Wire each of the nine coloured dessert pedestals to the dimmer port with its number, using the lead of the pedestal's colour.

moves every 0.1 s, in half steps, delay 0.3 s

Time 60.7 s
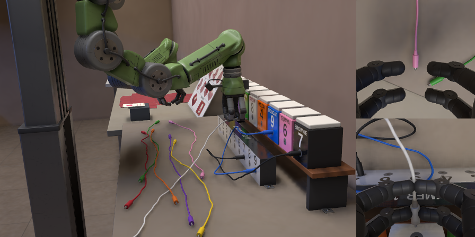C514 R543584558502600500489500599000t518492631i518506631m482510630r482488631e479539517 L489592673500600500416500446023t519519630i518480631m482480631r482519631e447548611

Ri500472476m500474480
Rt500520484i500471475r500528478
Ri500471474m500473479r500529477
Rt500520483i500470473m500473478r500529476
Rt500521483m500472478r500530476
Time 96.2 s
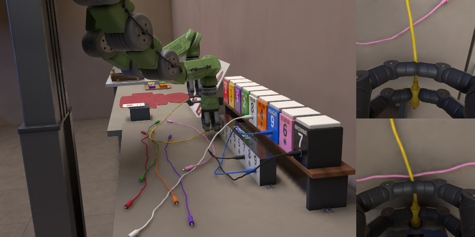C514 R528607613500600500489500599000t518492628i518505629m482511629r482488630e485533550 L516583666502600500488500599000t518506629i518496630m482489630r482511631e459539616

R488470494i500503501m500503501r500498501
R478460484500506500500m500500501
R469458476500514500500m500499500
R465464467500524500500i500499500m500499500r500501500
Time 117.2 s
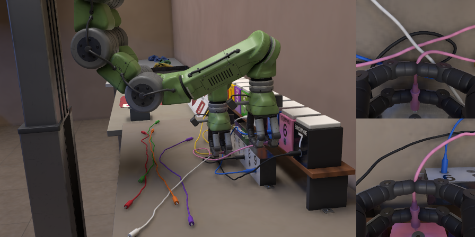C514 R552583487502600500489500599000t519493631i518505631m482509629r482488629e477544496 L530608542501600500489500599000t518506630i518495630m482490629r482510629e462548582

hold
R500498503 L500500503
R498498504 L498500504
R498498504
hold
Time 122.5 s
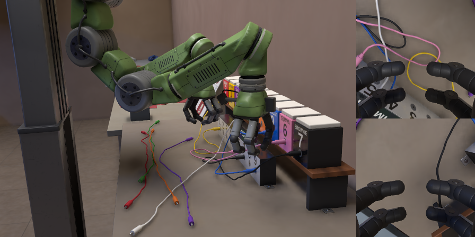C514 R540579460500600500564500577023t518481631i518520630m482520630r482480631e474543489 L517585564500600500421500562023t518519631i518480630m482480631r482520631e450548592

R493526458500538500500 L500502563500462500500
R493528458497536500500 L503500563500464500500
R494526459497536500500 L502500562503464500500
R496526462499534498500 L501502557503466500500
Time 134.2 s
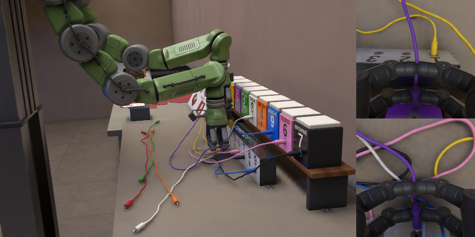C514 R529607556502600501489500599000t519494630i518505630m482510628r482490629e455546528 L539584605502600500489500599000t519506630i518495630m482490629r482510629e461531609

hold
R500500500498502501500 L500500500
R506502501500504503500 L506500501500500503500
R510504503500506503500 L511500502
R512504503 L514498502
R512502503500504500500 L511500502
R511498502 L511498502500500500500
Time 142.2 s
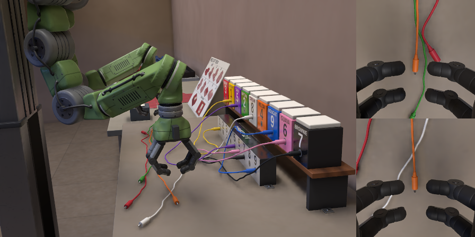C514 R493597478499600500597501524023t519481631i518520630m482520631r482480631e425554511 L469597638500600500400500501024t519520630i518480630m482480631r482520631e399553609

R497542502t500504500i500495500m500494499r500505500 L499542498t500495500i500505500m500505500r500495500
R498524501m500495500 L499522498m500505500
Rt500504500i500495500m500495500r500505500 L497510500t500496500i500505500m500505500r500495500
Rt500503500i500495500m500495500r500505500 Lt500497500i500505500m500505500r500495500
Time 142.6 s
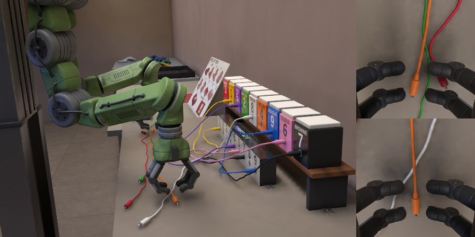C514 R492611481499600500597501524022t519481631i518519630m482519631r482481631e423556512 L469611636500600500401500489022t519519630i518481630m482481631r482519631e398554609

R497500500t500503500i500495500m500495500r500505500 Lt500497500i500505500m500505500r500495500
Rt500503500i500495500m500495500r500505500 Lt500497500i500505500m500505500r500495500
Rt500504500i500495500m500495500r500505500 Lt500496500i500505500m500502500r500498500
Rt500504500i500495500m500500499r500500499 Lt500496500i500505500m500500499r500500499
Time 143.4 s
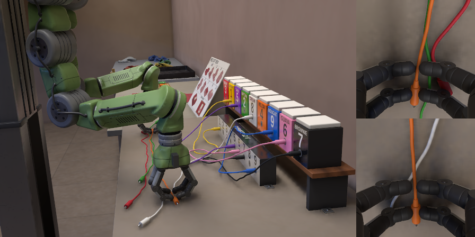C514 R492613481500600500597500524001t519490631i518507630m482511631r482489631e422556512 L469613636500600500401500489001t519510631i518493630m482488631r482512631e398555609

R497514500t500500499i500495500m500501501 L513504500t500495499i500506499
Rt500508495i500489493m500490495r500511495 L506508501t500494499i500505499
Rt500516488i500478482m500479486r500522485 L502512499t500495496i500508494m500506497r500494497
Rt500522483i500471473m500471477r500530476 L502516499t500487489i500520484m500518489r500482489
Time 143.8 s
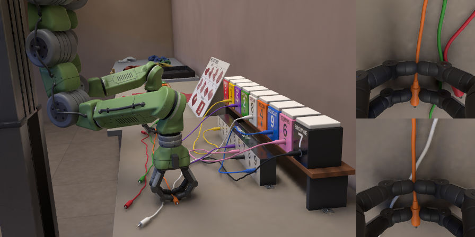C514 R492613481500600500597500524000t519492631i518505631m482511630r482488630e423556512 L474613637500600500401500489000t519507632i518495632m482488630r482512630e402555610

Rt500521483 Lt499480483i500529474m500527480r500473480
Ri500471474r500529477 Lt499478481i500531471m500529476r500470476
Lt500480484i500528474m500529477r500470477
L500510500
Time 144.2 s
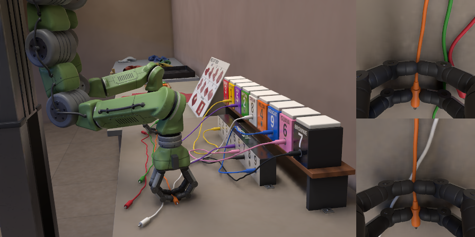C514 R492614480500600500597500524000t519492630i518505630m482511630r482489630e423556512 L474614637501600500401501489000t519507631i518496631m482489630r482512630e402555610

hold
hold
hold
hold
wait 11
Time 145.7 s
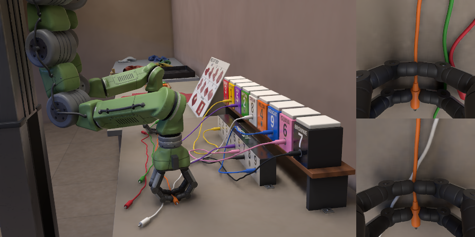C514 R492614480500600500597500524000t519492630i518505630m482511630r482489630e423556512 L474614637501600499401501489000t519506629i518497630m482489630r482511629e402555610

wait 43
R500500503 L500496497
R499486506 L501480494501502502500
R499466508499488498500 L509454488501514502500i500529474
R503448510499476498500 L514432482502526499500
R512442516500470500500 L527426477502534499500
R523444520500466500500 L544430472500538500500
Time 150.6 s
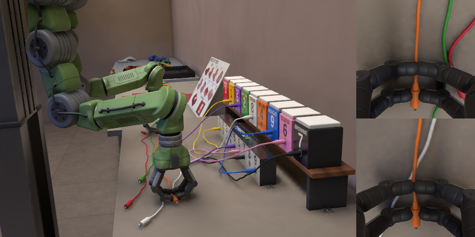C514 R492612481499600500597500525000t519492631i518505630m482511630r482489630e422556512 L474611636500600500400500491000t519506630i518497630m482489630r482511630e402555611

R534452522500464500500 L560440467498540501500
R543458523500464500500 L568450463498538501500
R547462525500464500500 L568458458500538500500m500529476
R549466525500464500500 L565462450500538500500
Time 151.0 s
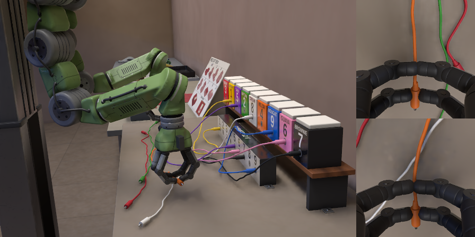C514 R496600485500600500588500547000t519492631i518505631m482511630r482489630e427554511 L482596630501600501401501517000t519506630i518497630m482489630r482511630e412552613

R548468526502464499500 L558468441500538500500
R546468528502464499500 L552476433499538498500
R546470528500464500500 L545486423499538498500
R547472532500464500500 L538494418499540498500
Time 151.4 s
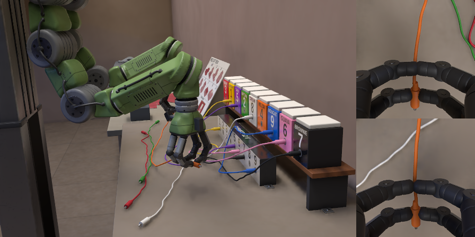C514 R507592490500600499572500569000t519492631i518505631m482511630r482489630e436551509 L497587621500600501410499544000t519506630i518497630m482489630r482511630e426548613

R543474540502464499500 L533500415499540498500
R540476545500464497500 L528504415500538497500
R533480550500464497500 L526506415499538498500
R527484555500464500500 L527508417499538498500
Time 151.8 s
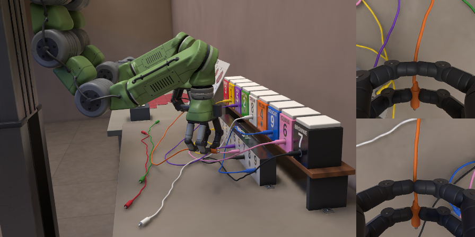C514 R517586497500600500551500586000t519492631i518505631m482511630r482489630e446547510 L507585604500600501427499569000t519506630i518497630m482489630r482511630e435546609

R519488561500464500500 L528516418499538498500
R513494563500464497500 L531526421499538498500
R511498564500464497500 L535542433499538498500
R513500563502466499500 L536556448499538498500
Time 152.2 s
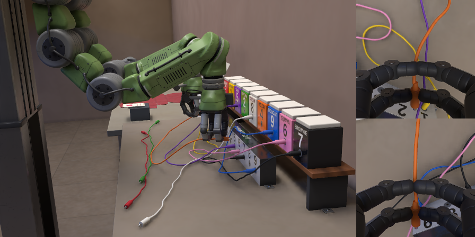C514 R524582508501600500526500597000t519492631i518505631m482511630r482489630e451544513 L514587585501600501450499586000t519506630i518497630m482489630r482511630e442544602

R517502558502468499500 L533566467498536497500
R519502548500472500500 L529566485498532497500
R524502535500482500500 L522554496498520497500
R522504519502492499500 L514536502499508498500
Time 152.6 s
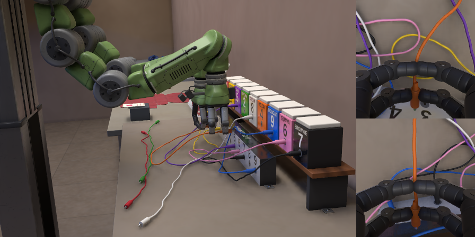C514 R527582522502600500500500600000t519492631i518505631m482511630r482489630e453544517 L522597571501600501476499597000t519506630i518497630m482489630r482511630e450541597

R512500509502498499500 L505520504
hold
hold
hold
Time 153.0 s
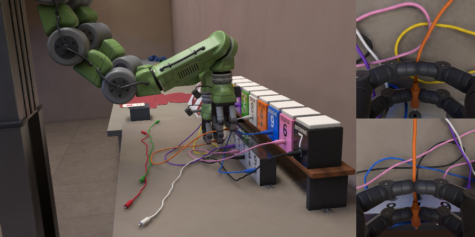C514 R532583528502600500488500599000t519492631i518505631m482511630r482489630e458542519 L527607570501600501489499599000t519506630i518497630m482489630r482511630e453540596

R498498501
hold
hold
hold
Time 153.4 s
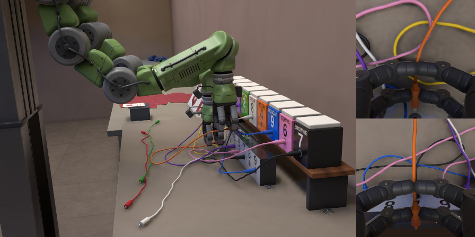C514 R532583528502600501489500599000t519492631i518505631m482511630r482489630e458542519 L527607570502600501489500599000t519506630i518497630m482489630r482511630e453540596

hold
hold
hold
hold
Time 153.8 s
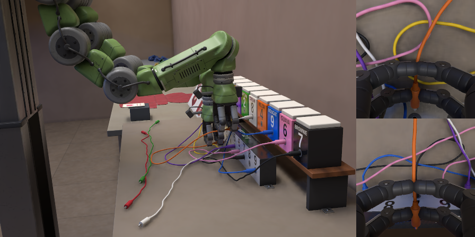C514 R533583528502600501489500599000t519492631i518505631m482511630r482489630e458542519 L527608570502600501488500599000t519506630i518497630m482489630r482511630e453540596

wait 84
L504498502499500498500
L510498503
L512498503
L512498503
L512498503
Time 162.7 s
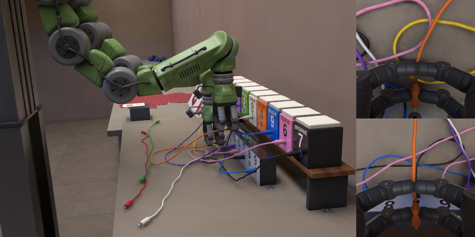C514 R533583528502600501489500599000t519492631i518505631m482511630r482489630e458542519 L528608570502600500488500599000t519506630i518497630m482489630r482511630e453540596

L512496503
L510496503
L508496501
L511496502
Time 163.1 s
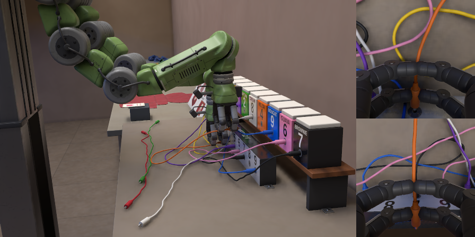C514 R533583528502600501489500599000t519492631i518505631m482511630r482489630e458542519 L531607571502600500488500599000t519506630i518497630m482489630r482511630e456538595

L515496503
L518496504
L520496503500502497500
L520496503
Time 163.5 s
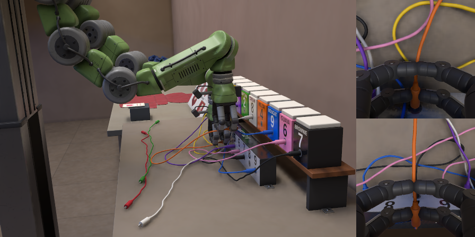C514 R532583528502600501489500599000t519492631i518505631m482511630r482489630e458542519 L532607571502600500488500599000t519506630i518497630m482489630r482511630e458536595

L521496504
hold
L522496503
hold
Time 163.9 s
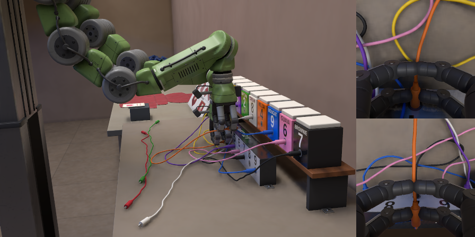C514 R532583528502600501489500599000t519492631i518505631m482511630r482489630e458542519 L533607571502600500489500599000t519506630i518497630m482489630r482511630e460535595

hold
L507496502
L496496501
L494498499
hold
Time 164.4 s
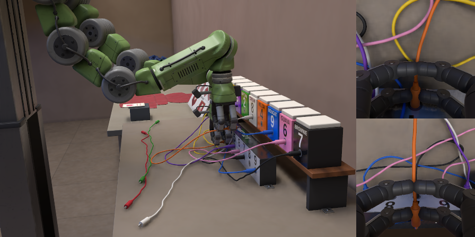C514 R532583528502600501489500599000t519492631i518505631m482511630r482489630e458542519 L533607571502600500489500599000t519506630i518497630m482490630r482511630e459535595

L496496501500500500500
hold
L496498501
hold
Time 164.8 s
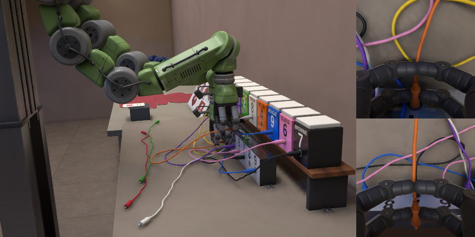C514 R533584528502600501489500599000t519492631i518505631m482511630r482489630e458542519 L533607571503600500489500599000t519506630i518497630m482490630r482511630e458537595

hold
hold
hold
hold
hold
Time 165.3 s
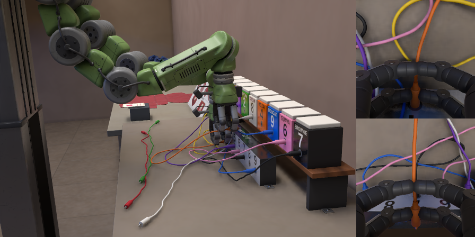C514 R533583528502600501489500599000t519492631i518505631m482511630r482489630e458542519 L533607571503600500489500599000t519506630i518497630m482489630r482511630e458537595

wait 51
L501498502t499481485i500528475m500528477r500472477
L506498501t499489490i500518484m500520485r500480485
Lt500503498i500499496m500504496r500496496
Lt500513501i500485500m500492500r500507500
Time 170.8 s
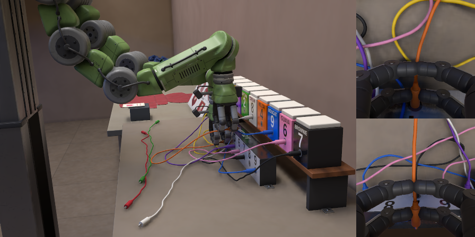C514 R533583528502600501489500599000t519492631i518505631m482511630r482489630e458542519 L533607571502600500489500599000t519506630i518497630m482490630r482511630e458536595

L504496502t500513502i500482502m500490501r500509501
R502500503 L501494502t500510502i500485503m500489502r500510502
R511496512 L496484501i500493501m500491501r500506501
R524494522 L487468503r500502500
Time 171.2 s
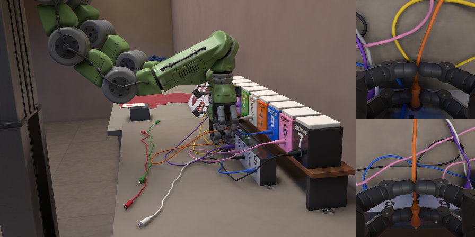C514 R532583528502600501489500599000t519492631i518505631m482511630r482489630e458542519 L533607571503600500489500599013t518516630i518487629m482485630r482515630e458536595

R541494527 L466450508500494500500r500499500
R553496530 L446442518500488500500m500501500
R547498522 L429442529500482500500m500503500
R533502510 L418448540500476503500m500504500
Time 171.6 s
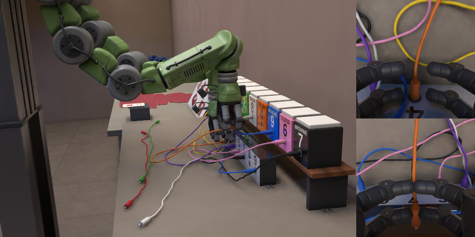C514 R538583532501600501489500599000t519492631i518505631m482511630r482489630e463540521 L530601572503600500487500599024t518520631i518480630m482477631r482520631e455538596

R515500503 L417460559500472503500
R501498502 L423472574500472503500
L434484585502474503500
L443492594502474503500
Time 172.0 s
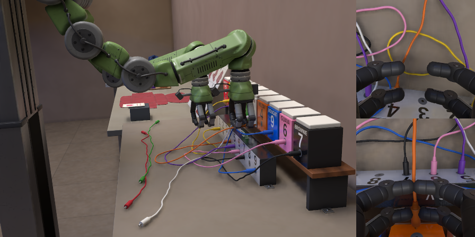C514 R546584535501600501489500599000t519492631i518505631m482511630r482489630e470535523 L515590580503600500472501596024t518520631i518480630m482480631r482519631e440545602

L454500601501472504500
L458504603500472503500
L459506604501474502500
L459506604501474502500
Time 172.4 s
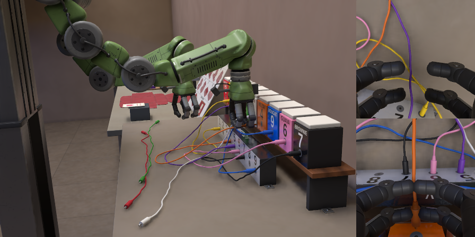C514 R546583535502600501489500599000t519492631i518505631m482511630r482489630e470536522 L502588599502600500453501588024t518520631i518480630m482481631r482519631e427548609

L458506603501472502500
L458506603501472502500
L459506604502474503500
L459504604502474503500
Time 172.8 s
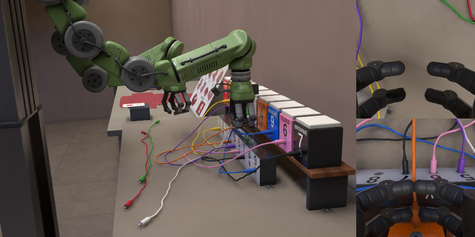C514 R546583535502600501489500599000t519492631i518505631m482511630r482489630e470536522 L493589621502600499437502577024t518520631i518480630m482481631r482519631e419550613

L459504604501472502500
L458506603503472500500
L458506603503472500500
L458504603501474502500
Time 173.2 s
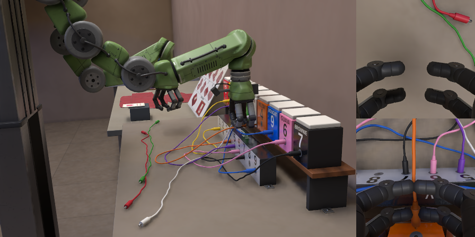C514 R546583535502600501489500599000t519492631i518505631m482511630r482489630e470536522 L485590643501600499423501564024t518520631i518480630m482481631r482519631e415550616

L458504603501474502500
L460504599501474502500
L467504578501480502500
L477502553501486502500
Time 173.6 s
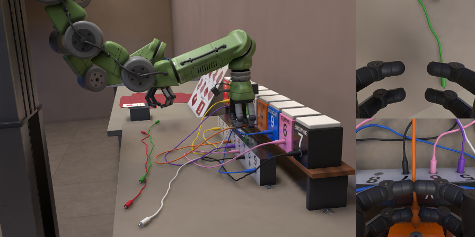C514 R546583535502600501489500599000t519492631i518505631m482511630r482489630e470536522 L476591664501600499412501547024t518520631i518480630m482481631r482519631e416550620

L488500527503492500500
L494500509
hold
hold
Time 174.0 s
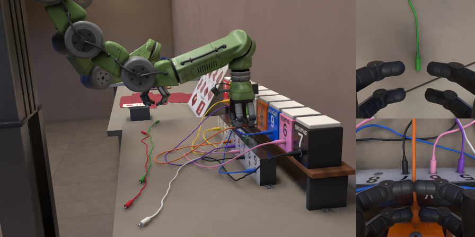C514 R546583535502600501489500599000t519492631i518505631m482511630r482489630e470536522 L471592677500600499407501537024t518520631i518480630m482481631r482519631e418549624

hold
hold
R499498498
R498498497
hold
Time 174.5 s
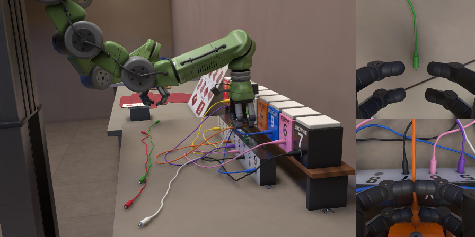C514 R546583535502600501489500599000t519492631i518505631m482511630r482489630e470536523 L471592677500600500407500537024t518520631i518480630m482481631r482519631e418549624

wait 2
R504498499498500501500
R510498500
R511498502500500503500
R513498500
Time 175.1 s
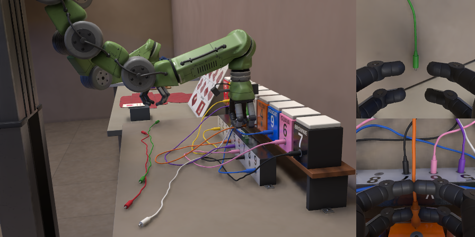C514 R546583535502600500489500599000t519492631i518505631m482511630r482489630e471535523 L471592677500600500407500537024t518520631i518480630m482481631r482519631e418549624

R513496500
R510496500
R507498500
R510496500
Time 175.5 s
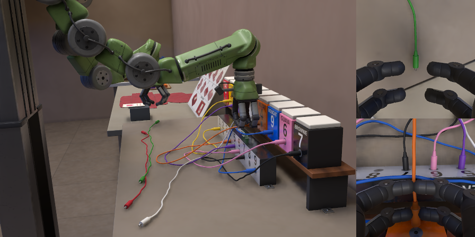C514 R549583535500600500489500599000t519492631i518505631m482511630r482489630e474532523 L471592677500600500407500537024t518520631i518480630m482481631r482519631e418549624

R514496499
R516498501
R517496499
R517498499
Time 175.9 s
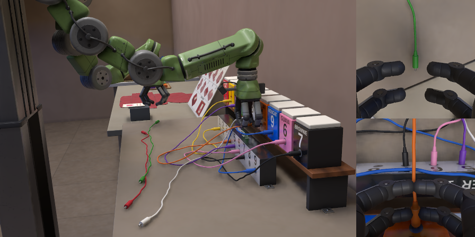C514 R551583535500600500489500599000t519492631i518505631m482510630r482489630e476531523 L470592677500600500407500537024t518520631i518480630m482481631r482519631e418549624

R517498499t500521483
R523496500
Ri500471473
hold
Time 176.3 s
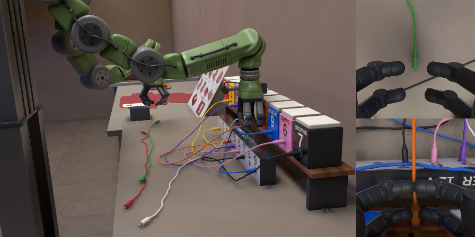C514 R552583536499600500489500599000t519492631i518505631m482510630r482489630e478529524 L470592677500600500407500537024t518520631i518480630m482481631r482519631e418549624

hold
R509496498
R496496498
R494498499i500470473m500471476r500529476
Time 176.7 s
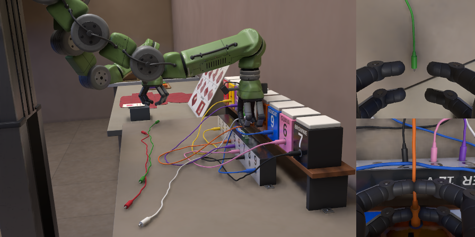C514 R552583536500600500489500599000t519492631i518505631m482510630r482489630e478529524 L470592677501600500407501537024t518520631i518480630m482481631r482519631e418549624

hold
hold
hold
hold
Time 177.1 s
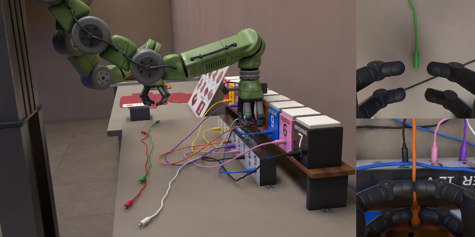C514 R552583536500600500489500599000t519492631i518505631m482510630r482489630e476531523 L471592677500600500407500537024t518520631i518480630m482481631r482519631e418549624

hold
hold
hold
hold
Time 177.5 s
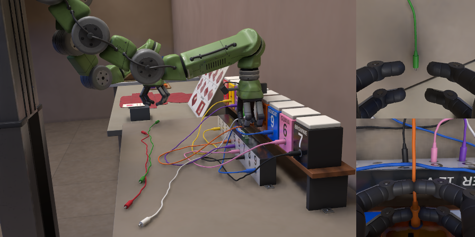C514 R552583536500600500489500599000t519492631i518505631m482510630r482489630e476531523 L471592677500600500407500537024t518520631i518480630m482481631r482519631e418549624

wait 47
R502498499t500518485i500474477m500475480r500526480
R504498499t500506493i500490490m500488491r500513491
Rt500493498i500509498m500504499r500497499
R504496499t500488500i500515500m500510501r500492501
Rt500487501i500517501m500511501r500490501
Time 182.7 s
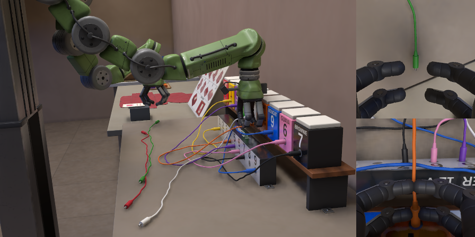C514 R552583536500600500489500599000t519492631i518505631m482510630r482489630e477530523 L471592677500600500407500537024t518520631i518480630m482481631r482519631e418549624

R499496498t500492501i500511502
R493484498t500498500i500504500m500503500r500497500
R486468495500502500500
R470462487500508500500i500499500m500499500r500501500
